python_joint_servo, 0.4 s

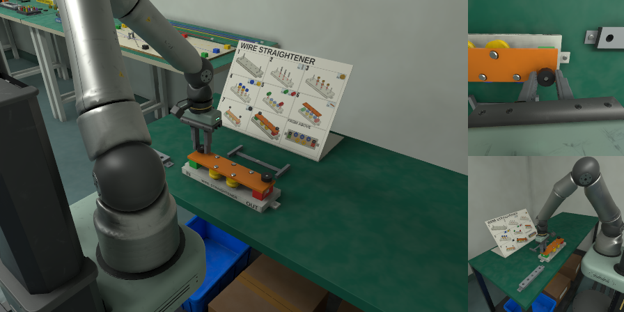R joints -71 39 -53 123 48 42 159, 410 194 72, 0 0 -100, -11 99 0, 29. Torso joints 483. Base. Camera -244 -451 627, 66 53 -54, 63 -77 1
arm.servo_j([-1.241, 0.677, -0.926, 2.149, 0.845, 0.736, 2.770])
arm.gripper.move(0.029)
torso.move(0.483)
base.move(0.000, 0.000, 0.000)

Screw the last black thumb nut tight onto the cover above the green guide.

arm.servo_j([-1.253, 0.668, -0.941, 2.150, 0.834, 0.745, 2.786])
arm.gripper.move(0.044)
